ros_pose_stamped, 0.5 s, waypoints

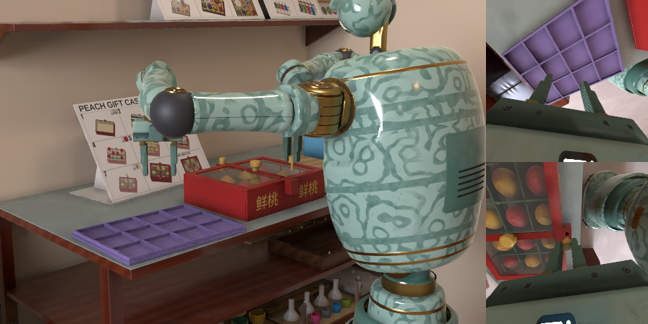R 356 18 147, 1 0 -100, -98 -18 -1, 17. L 444 389 157, 0 -1 -100, -70 -72 1, 54. Base. Camera -762 1310 523, 69 -69 -22, -70 -71 0
right_pose: {position: {x: 0.3564, y: 0.0180, z: 0.1466}, orientation: {x: -0.769, y: 0.639, z: -0.002, w: 0.002}}
right_gripper: {position: 0.0171}
left_pose: {position: {x: 0.4441, y: 0.3894, z: 0.1572}, orientation: {x: 0.927, y: -0.375, z: 0.002, w: 0.004}}
left_gripper: {position: 0.0543}
base: {forward: 0.0000, left: 0.0000, turn_left: 0.000}

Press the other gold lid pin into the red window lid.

right_pose: {position: {x: 0.3567, y: 0.0194, z: 0.1261}, orientation: {x: -0.769, y: 0.639, z: -0.001, w: 0.002}}
right_gripper: {position: 0.0001}
left_pose: {position: {x: 0.4440, y: 0.3896, z: 0.1571}, orientation: {x: 0.927, y: -0.375, z: 0.002, w: 0.004}}
base: {forward: -0.0001, left: 0.0000, turn_left: 0.000}
